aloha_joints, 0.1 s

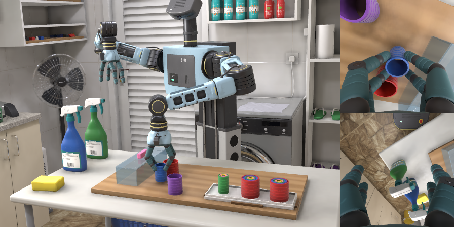R joints 113 52 -83 118 114 -105 -20, 373 -171 1168, 0 0 -100, 0 100 0, 112, tips 19 -66 131, 19 66 131, -19 66 131, -19 -66 131. L joints 83 63 -97 98 -95 77 -9, 480 318 910, 0 0 -100, 71 -70 0, 21, tips 19 19 131, 19 -19 131, -19 -20 131, -19 20 131. Torso joints 735. Base. Camera 1339 1514 1414, -59 -78 -21, -79 61 -4
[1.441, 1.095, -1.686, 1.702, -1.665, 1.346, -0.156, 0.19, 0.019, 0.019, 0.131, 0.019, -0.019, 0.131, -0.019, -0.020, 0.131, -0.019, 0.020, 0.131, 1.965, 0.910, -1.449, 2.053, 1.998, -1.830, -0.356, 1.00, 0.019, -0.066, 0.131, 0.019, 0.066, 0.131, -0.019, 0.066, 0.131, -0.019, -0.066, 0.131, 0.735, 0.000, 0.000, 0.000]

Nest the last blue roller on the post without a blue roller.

[1.513, 1.153, -1.640, 1.745, -1.617, 1.450, -0.199, 0.03, 0.019, 0.008, 0.127, 0.019, -0.003, 0.125, -0.019, -0.001, 0.125, -0.019, 0.002, 0.124, 1.966, 0.910, -1.449, 2.055, 1.999, -1.830, -0.355, 1.00, 0.019, -0.066, 0.131, 0.019, 0.066, 0.131, -0.019, 0.066, 0.131, -0.019, -0.066, 0.131, 0.735, 0.000, 0.000, 0.000]
